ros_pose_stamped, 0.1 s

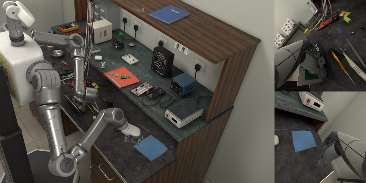R 388 -520 134, 0 0 -100, 69 -72 0, 8, tips 17 33 122, 19 68 124, 7 47 80, -11 44 71. L 368 -3 13, -12 4 -99, -3 -100 -3, 16, tips 16 -28 122, 17 -73 123, 7 -47 80, -11 -44 72. Base. Camera -344 -1241 1341, 55 55 -63, 75 -65 9
right_pose: {position: {x: 0.3882, y: -0.5200, z: 0.1340}, orientation: {x: 0.927, y: 0.374, z: 0.001, w: 0.000}}
right_gripper: {position: 0.0080}
right_thumb: {thumb_x: 0.0168, thumb_y: 0.0333, thumb_z: 0.1224}
right_index: {index_x: 0.0186, index_y: 0.0680, index_z: 0.1239}
right_middle: {middle_x: 0.0072, middle_y: 0.0470, middle_z: 0.0801}
right_ring: {ring_x: -0.0107, ring_y: 0.0438, ring_z: 0.0714}
left_pose: {position: {x: 0.3677, y: -0.0032, z: 0.0133}, orientation: {x: -0.998, y: 0.016, z: 0.063, w: 0.018}}
left_gripper: {position: 0.0158}
left_thumb: {thumb_x: 0.0160, thumb_y: -0.0280, thumb_z: 0.1218}
left_index: {index_x: 0.0175, index_y: -0.0733, index_z: 0.1233}
left_middle: {middle_x: 0.0067, middle_y: -0.0468, middle_z: 0.0800}
left_ring: {ring_x: -0.0108, ring_y: -0.0435, ring_z: 0.0716}
base: {forward: 0.0000, left: 0.0000, turn_left: 0.000}

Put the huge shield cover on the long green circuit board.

right_pose: {position: {x: 0.3883, y: -0.5200, z: 0.1339}, orientation: {x: 0.927, y: 0.374, z: 0.001, w: 0.000}}
right_gripper: {position: 0.0082}
right_thumb: {thumb_x: 0.0165, thumb_y: 0.0327, thumb_z: 0.1224}
right_index: {index_x: 0.0186, index_y: 0.0678, index_z: 0.1239}
right_middle: {middle_x: 0.0071, middle_y: 0.0470, middle_z: 0.0803}
right_ring: {ring_x: -0.0107, ring_y: 0.0438, ring_z: 0.0715}
left_pose: {position: {x: 0.3678, y: -0.0035, z: 0.0130}, orientation: {x: -0.998, y: 0.016, z: 0.062, w: 0.019}}
left_gripper: {position: 0.0147}
left_thumb: {thumb_x: 0.0158, thumb_y: -0.0297, thumb_z: 0.1218}
left_index: {index_x: 0.0168, index_y: -0.0725, index_z: 0.1231}
left_ring: {ring_x: -0.0108, ring_y: -0.0442, ring_z: 0.0713}
